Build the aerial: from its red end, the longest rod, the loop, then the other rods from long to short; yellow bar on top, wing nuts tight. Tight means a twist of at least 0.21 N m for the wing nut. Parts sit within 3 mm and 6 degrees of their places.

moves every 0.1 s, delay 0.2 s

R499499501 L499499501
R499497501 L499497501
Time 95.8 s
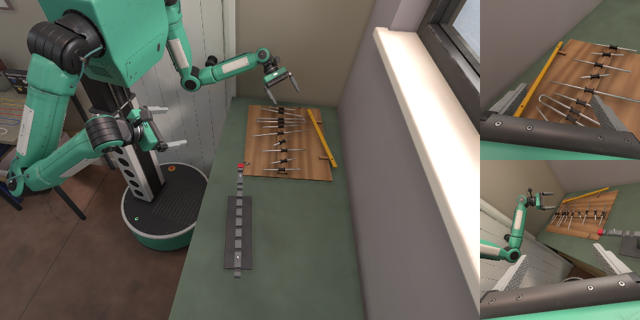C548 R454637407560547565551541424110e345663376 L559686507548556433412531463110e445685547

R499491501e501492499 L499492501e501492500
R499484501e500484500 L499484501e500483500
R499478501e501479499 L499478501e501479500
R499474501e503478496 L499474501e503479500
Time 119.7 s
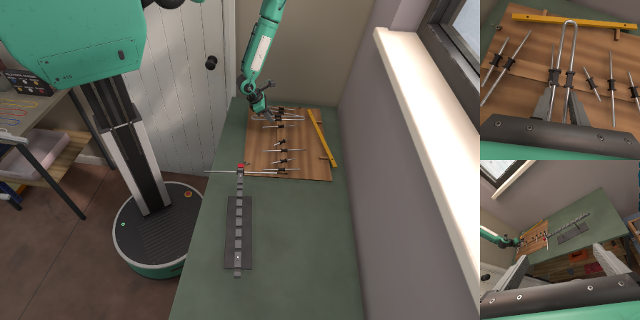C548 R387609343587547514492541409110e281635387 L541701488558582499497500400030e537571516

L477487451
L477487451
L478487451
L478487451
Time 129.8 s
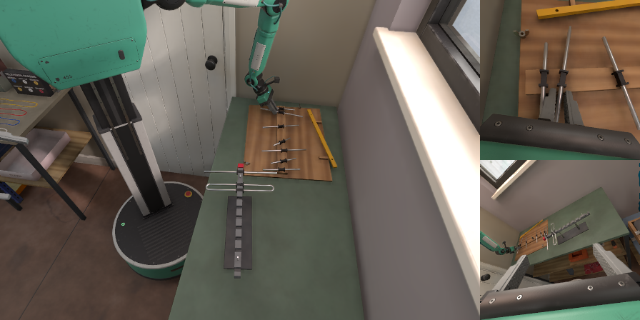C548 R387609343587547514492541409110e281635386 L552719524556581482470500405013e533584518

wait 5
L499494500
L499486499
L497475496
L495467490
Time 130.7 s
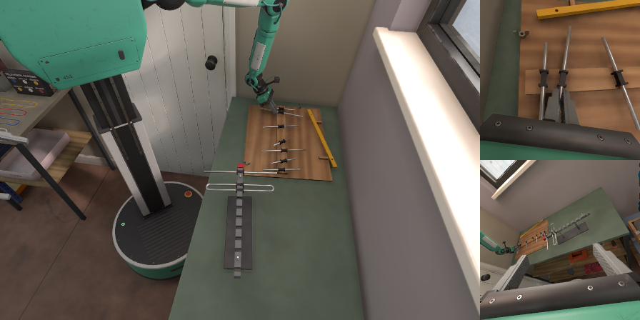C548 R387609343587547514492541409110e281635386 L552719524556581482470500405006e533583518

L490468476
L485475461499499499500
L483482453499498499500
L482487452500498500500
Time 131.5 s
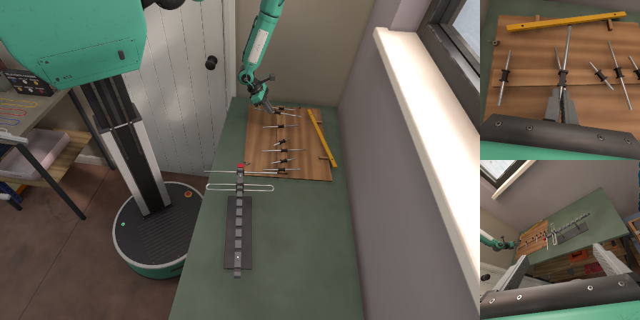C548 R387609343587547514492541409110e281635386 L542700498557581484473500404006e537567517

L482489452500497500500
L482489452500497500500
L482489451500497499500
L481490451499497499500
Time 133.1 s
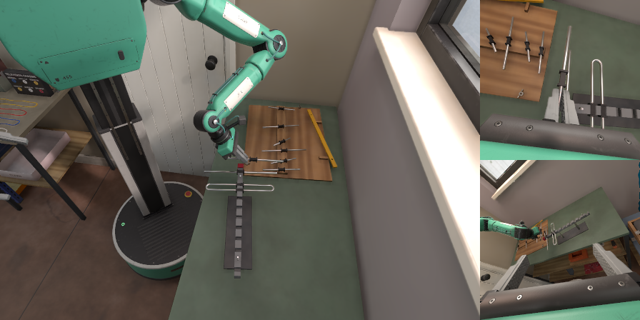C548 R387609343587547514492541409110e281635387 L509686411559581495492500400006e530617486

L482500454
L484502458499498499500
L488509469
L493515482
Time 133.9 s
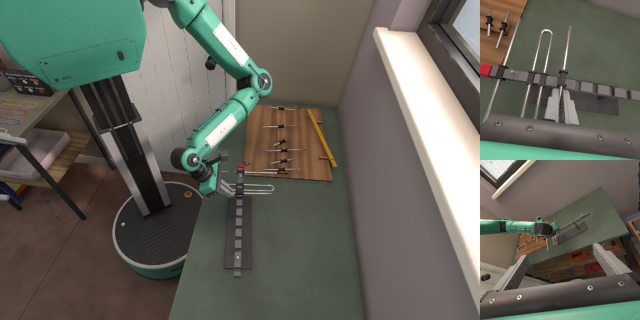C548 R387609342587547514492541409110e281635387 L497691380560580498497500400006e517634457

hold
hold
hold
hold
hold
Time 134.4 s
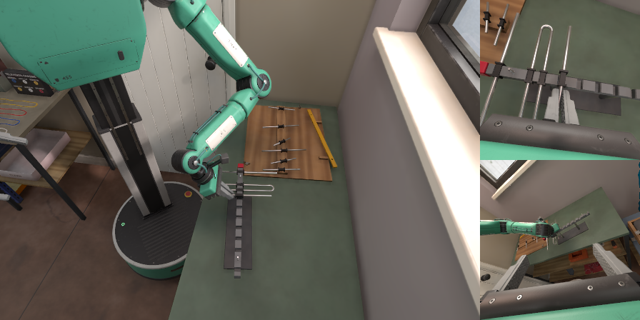C548 R387609343587547514492541409110e281635387 L497694380559581498497500400006e516634457

L501499502
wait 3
L500502501
L500504501
L499506501
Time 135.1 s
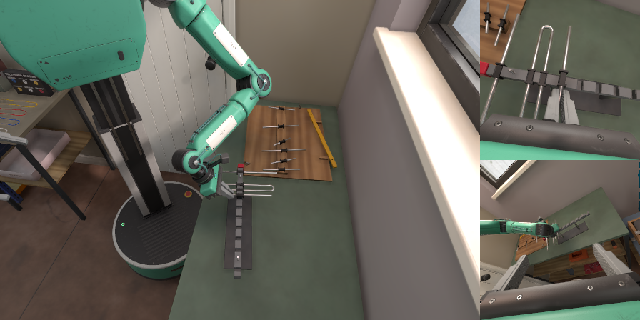C548 R387609343587547514492541409110e281635387 L497694380559581498497500400006e516634457

L499507501500500501500
L500507501
L501507501
L500506501
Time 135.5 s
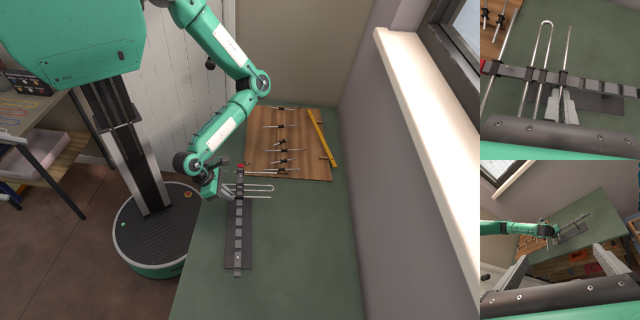C548 R387609343587547514492541409110e281635387 L497697380558581498497500400006e516635457

L499504501
L500502501
hold
L500500501
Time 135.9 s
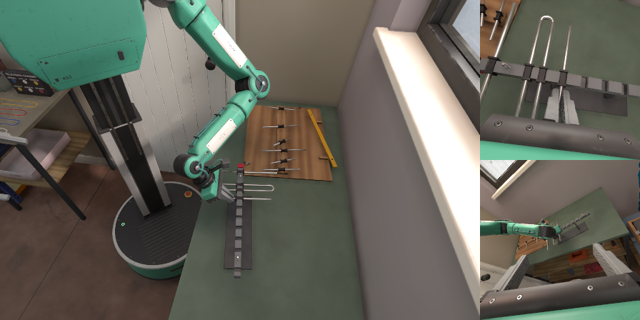C548 R387609343587547514492541409110e281635387 L497699380558581498497500400006e515635457

hold
L500500501500500500511
hold
hold
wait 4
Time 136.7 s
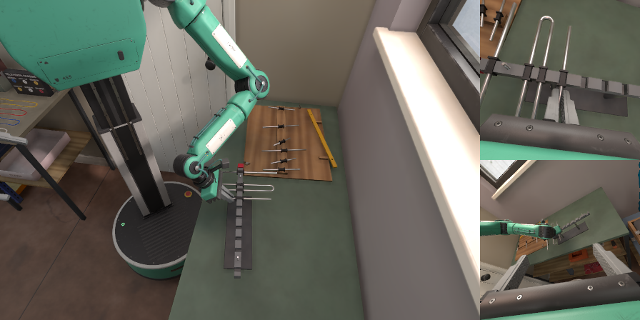C548 R387609343587547514492541409110e281635387 L497699380559581499497500400012e515635457

hold
L499494501
L498486502
L498475505e508493500
L500469511e512490505
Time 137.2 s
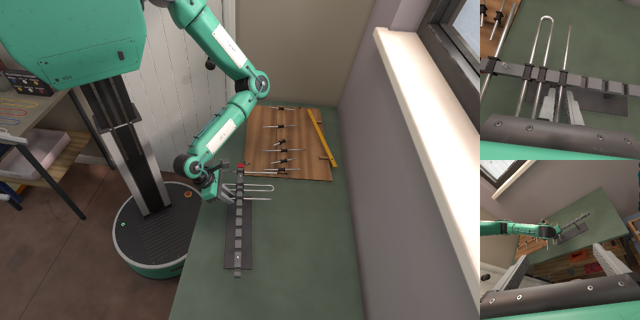C548 R387609343587547514492541409110e281635387 L497699380559581499497500400017e515635457

L510475525500499500500e516486520
L521486540500499500503
L527494547500499500500
L529498547500499500500
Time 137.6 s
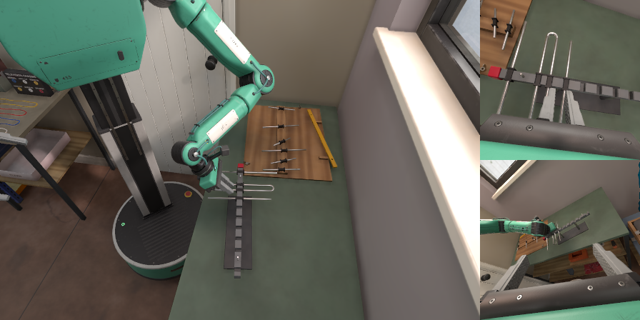C548 R387609342587547514493541409110e281635387 L498688385558581499498500400017e520631461

L529500546500498500500
L529500546
L528501546
L528503546500499500500
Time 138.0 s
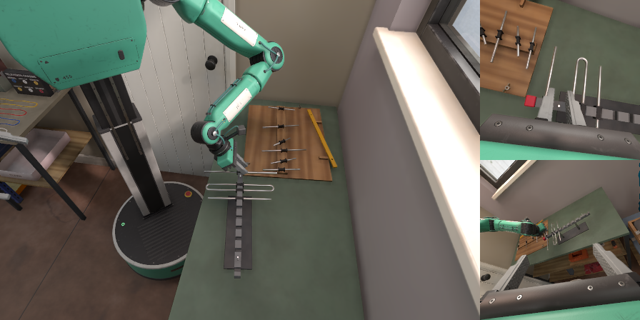C548 R387609343587547514492541409110e281635387 L511686405558581499499500400020e529619481

L527507545500498500500
L527512544
L525519542500498500500
L524525540
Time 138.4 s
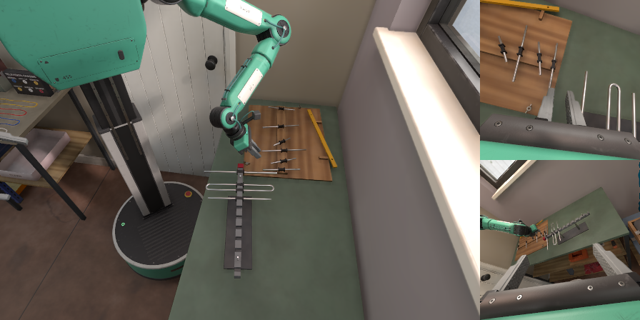C548 R387609343587547514492541409110e281635387 L524688425558581500501500400020e535604497

L522530537
L521532536
L518528532500499500500
L516523528
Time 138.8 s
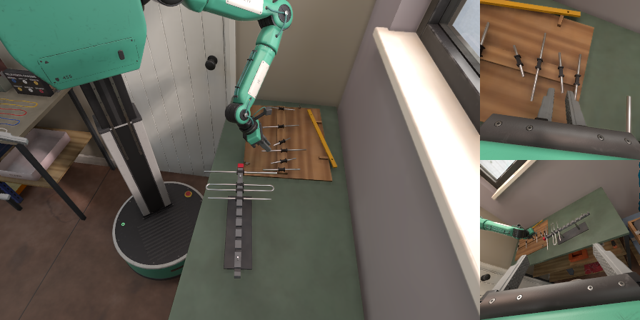C548 R387609343587547514492541409110e281635387 L535699442558581501503500400020e535595506

L511516521
L506509513
L502503506
hold
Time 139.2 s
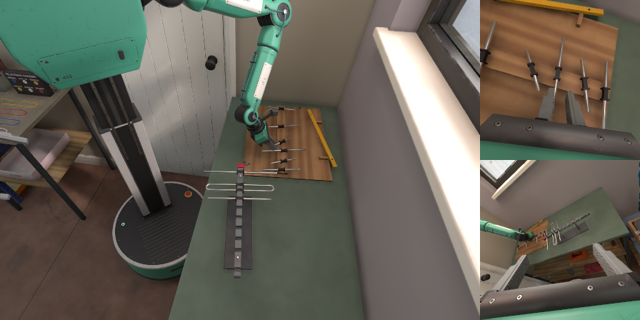C548 R387609343587547514492541409110e281635387 L543710454558581502504500400020e534594508

L499499500
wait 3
L499499500
L498499499
hold
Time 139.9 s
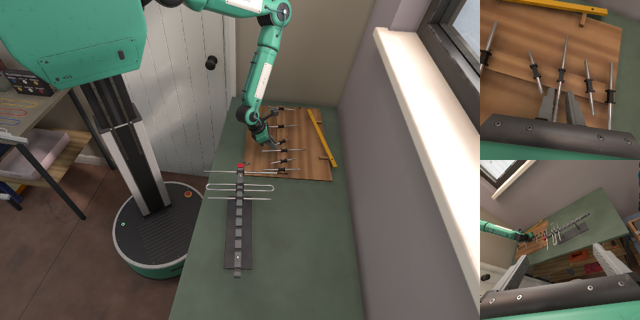C548 R387609343587547514492541409110e281635387 L544711456558581502504500400020e534594508

hold
hold
L503503502
L506507502
L507511502
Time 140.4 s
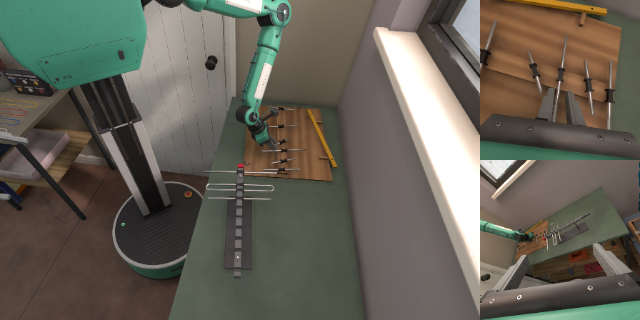C548 R387609343587547514492541409110e281635387 L543711455558581502504500400020e534594508

L507513501
L505512501
L503509501
L501505501
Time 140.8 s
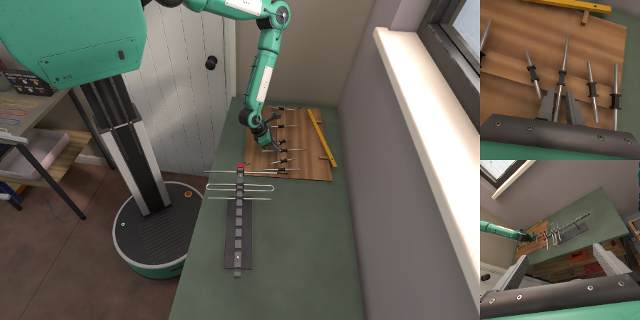C548 R387609343587547514492541409110e281635387 L547716456558581502504500400020e534597507

hold
hold
L499499500500500500481
hold
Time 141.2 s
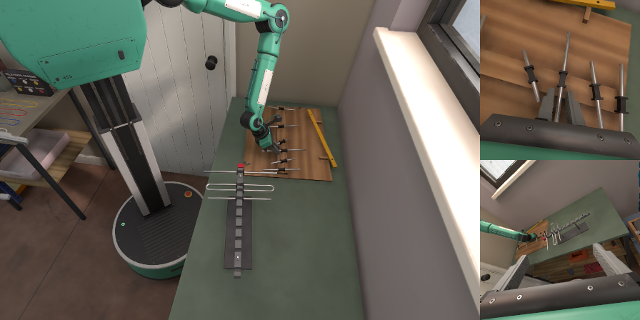C548 R387609343587547514492541409110e281635387 L548719456558581502504500400020e533599507

hold
L499499501
hold
hold
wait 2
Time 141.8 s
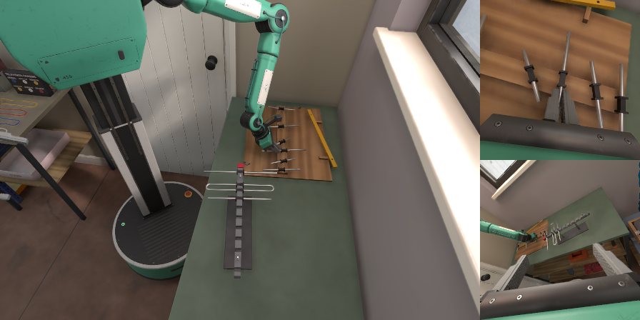C548 R387609343587547514492541409110e281635387 L548719456558581502504500400006e533599507

L499494500
L499487499
L498476498
L495467494
L490463485
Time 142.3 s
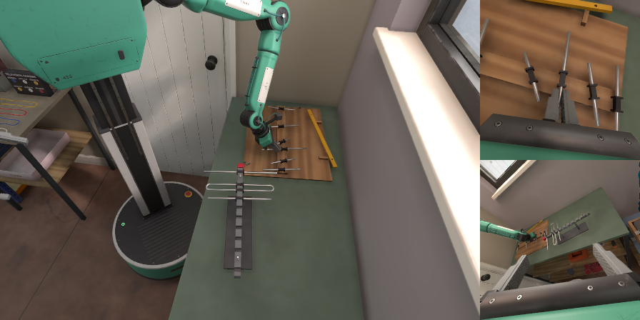C548 R387609343587547514492541409110e281635387 L548716456558581502504500400006e534597507

L485462475
L481465468500501499500
L478470464
L477475461500501500500e502515484
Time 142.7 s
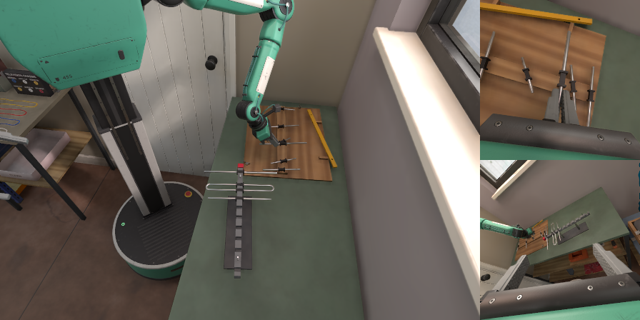C548 R387609343587547514492541409110e281635387 L543699447558581502504500400006e536590508

L477478459e501520479
L475482458500501500500
L474486458
L474491457500502499500
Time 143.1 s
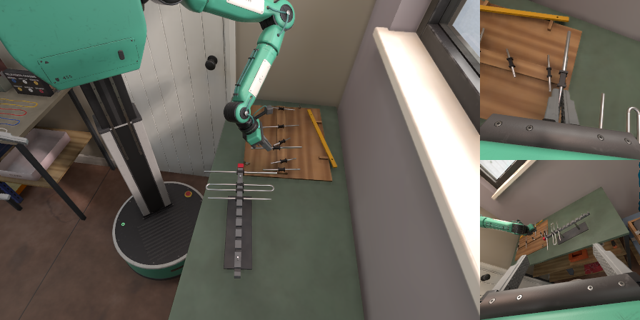C548 R387609343587547514492541409110e281635387 L532689430558581501502500400006e537596502

L474494456
L474497456500501500500
L474499456500501500500
L474500455
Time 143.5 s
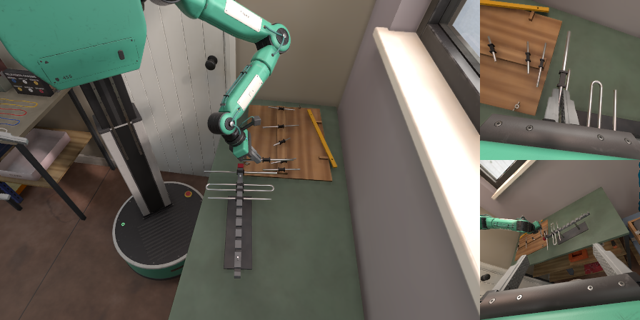C548 R387609343587547514492541409110e281635387 L521685411559581500500500400006e533610489

L474499456499501500500
L474499457499502500500
L474500457
L475500458
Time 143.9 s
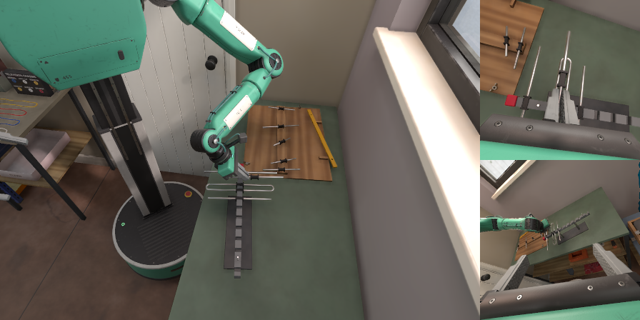C548 R387609343587547514492541409110e281635387 L509685391558581499499500400006e527624471

L478502463500501500500
L484509474
L490516485
L496516495
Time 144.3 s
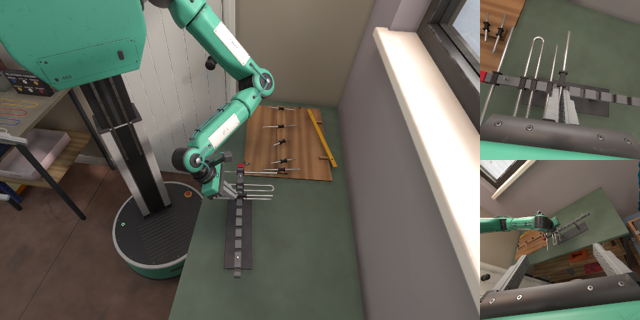C548 R387609342587547514492541409110e281635387 L498686373559581499497500400006e518631453

L499512500
L500507501
hold
hold
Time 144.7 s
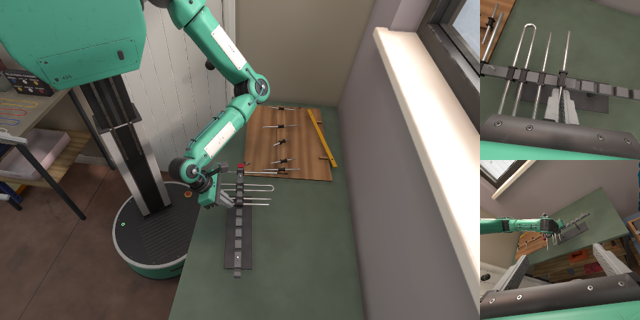C548 R387609343587547514492541409110e281635387 L497693371559581498497500400006e514634449

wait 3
L501499502
L502499502
L501499502
hold
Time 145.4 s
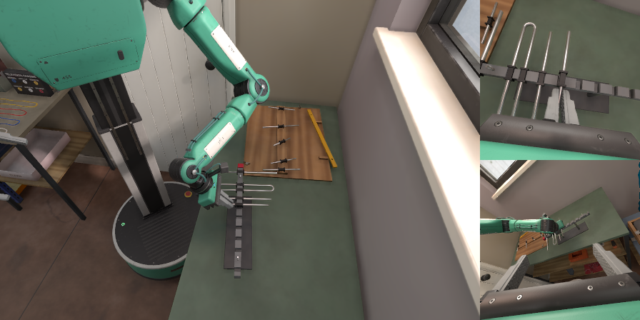C548 R387609343587547514492541409110e281635387 L497693371559581498497500400006e514634449

hold
L500502501
L500504501
L499506501
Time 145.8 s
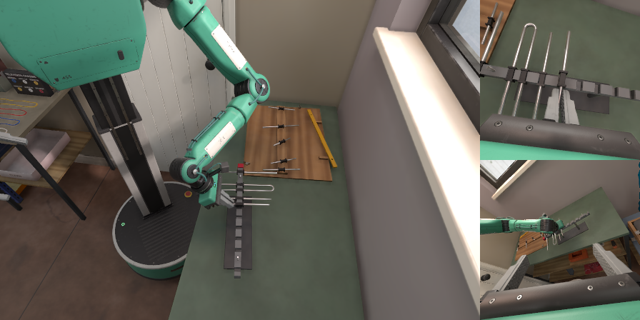C548 R387609343587547514492541409110e281635387 L497693371559581498497500400006e514634449

L499507501
L500508501
L500507501
L500506501
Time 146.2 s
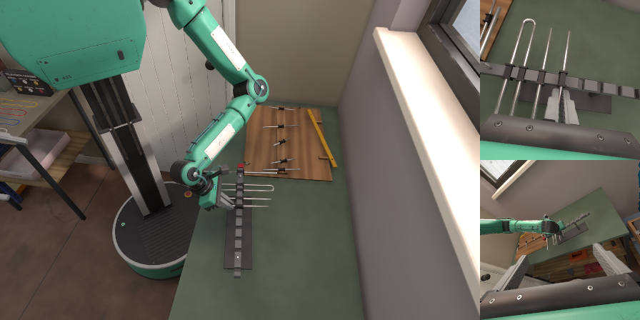C548 R387609343587547514492541409110e281635387 L497696371559581498497500400006e513635449

L500505501
hold
hold
L500500501500500501511
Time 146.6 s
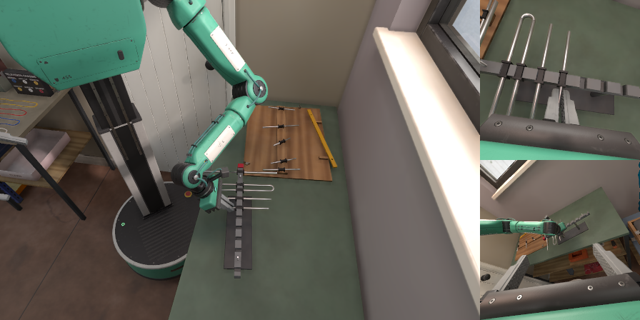C548 R387609343587547514492541409110e281635387 L497699371559581498497500400006e513635449

hold
hold
hold
hold
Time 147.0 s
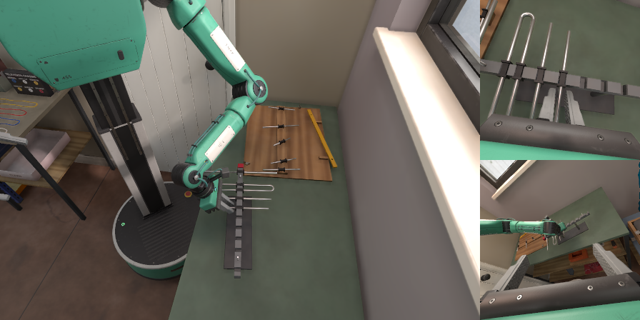C548 R387609343587547514492541409110e281635387 L497699371558581499497500400017e513636449

hold
L498493502
L497486503
L497475507
L499468515
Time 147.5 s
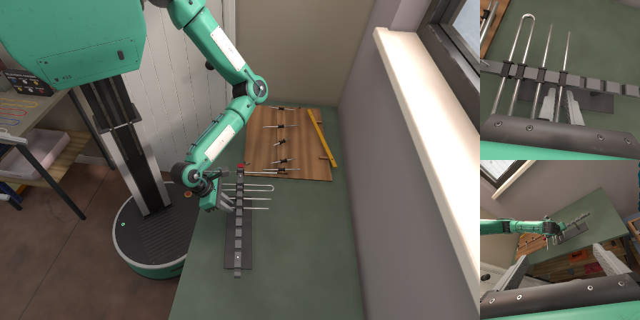C548 R387609343587547514492541409110e281635387 L496697371558581498497500400017e513635450

L507476531500499500500
L516489545e521486537
L520496553500498499500e522482544
L521499554500498499503
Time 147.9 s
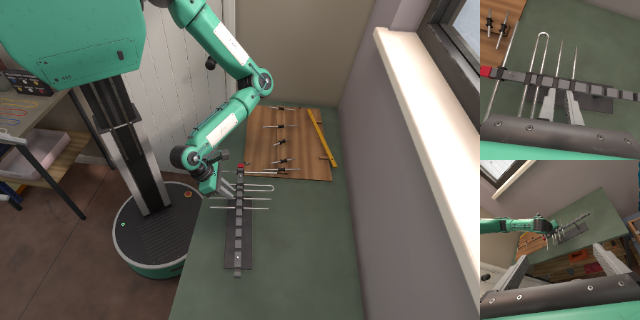C548 R387609342587547514493541409110e281635387 L498687380558582499498500400017e517632455

L520500553
L519500552500499500500
L520500553500498500500
L520500552500498500500
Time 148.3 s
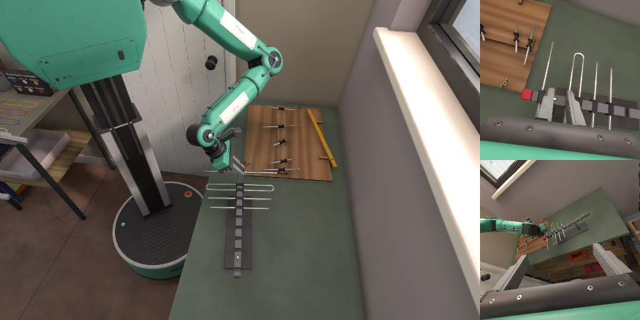C548 R387609343587547514492541409110e281635387 L507686403559581499499500400020e527623475

L519502552500498500500
L519505553
L520508552500498500500
L519510551
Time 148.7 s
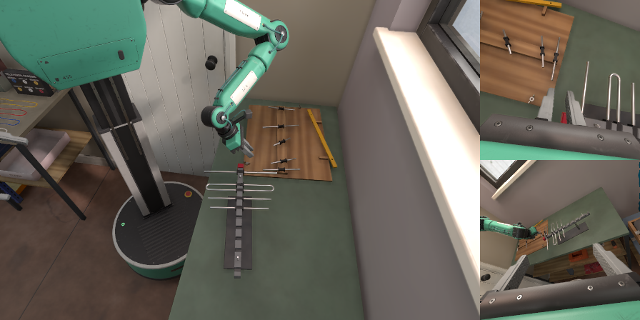C548 R387609343587547514492541409110e281635387 L517687426559581501502500400020e533609494

L519512551501498499500
L518514551
L518515550500498500500
L518515550
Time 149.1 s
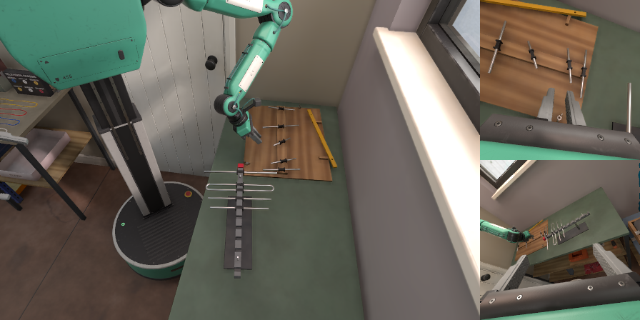C548 R387609343587547514492541409110e281635387 L526692448559581503505500400020e535594507

L518515550500499500500
L518515550
L518517549500499500500
L517520548500498500500
